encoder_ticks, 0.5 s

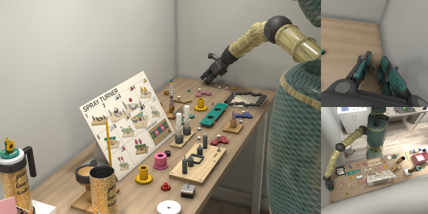R joints 107 13 -9 49 54 -27 112, 1121 -444 35, 66 14 -73, 21 -98 0, 27. Torso joints 553. Base. Camera -673 1050 926, 76 -50 -41, -56 -83 -3
3264,2201,1950,2606,2657,1737,3320,27,553,0,0,2048

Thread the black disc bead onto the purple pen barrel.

3258,2203,1954,2601,2659,1740,3317,17,553,0,0,2048
